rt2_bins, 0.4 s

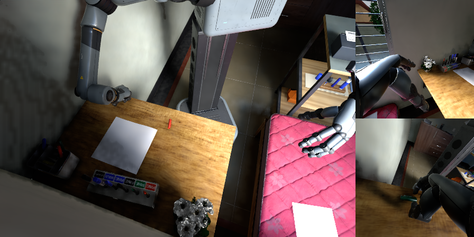R 88 -526 8, -14 -22 -97, -66 75 -7, 10, tips 17 28 108, 26 65 109, 6 44 75, -13 40 67. L 522 45 265, -21 -60 -77, -83 52 -18, 96, tips 17 13 122, 29 -106 123, 6 -107 125, -18 -107 121. Base. Camera 686 -356 754, -50 10 -86, 21 98 -1

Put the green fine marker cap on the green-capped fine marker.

0 128 128 119 128 128 128 251 128 132 128 128 122 128 128 128 128 128 128 128 128 128 128 128 128 128 0 128 128 128 128 128 128 128 128 128 128 128 128 128 128 128
